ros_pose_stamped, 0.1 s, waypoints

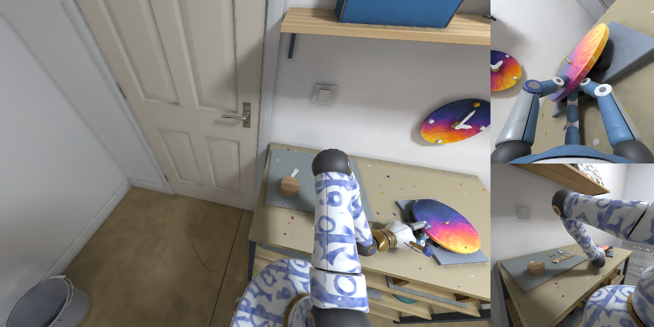R 435 -373 46, 46 -89 -5, -14 -2 -99, 4, tips 0 -14 146, 3 6 145, -8 5 144. Base. Camera 17 171 685, 65 17 -74, 25 -97 0
pose: {position: {x: 0.4348, y: -0.3733, z: 0.0458}, orientation: {x: -0.217, y: 0.690, z: -0.680, w: 0.120}}
gripper: {position: 0.0036}
thumb: {thumb_x: 0.0000, thumb_y: -0.0136, thumb_z: 0.1460}
index: {index_x: 0.0025, index_y: 0.0062, index_z: 0.1452}
middle: {middle_x: -0.0076, middle_y: 0.0051, middle_z: 0.1439}
base: {forward: 0.0000, left: 0.0000, turn_left: 0.000}

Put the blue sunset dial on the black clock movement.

pose: {position: {x: 0.4352, y: -0.3739, z: 0.0454}, orientation: {x: -0.221, y: 0.709, z: -0.659, w: 0.119}}
gripper: {position: 0.0048}
thumb: {thumb_x: 0.0000, thumb_y: -0.0146, thumb_z: 0.1455}
index: {index_x: 0.0036, index_y: 0.0069, index_z: 0.1448}
middle: {middle_x: -0.0081, middle_y: 0.0064, middle_z: 0.1435}
base: {forward: 0.0000, left: 0.0005, turn_left: 0.001}
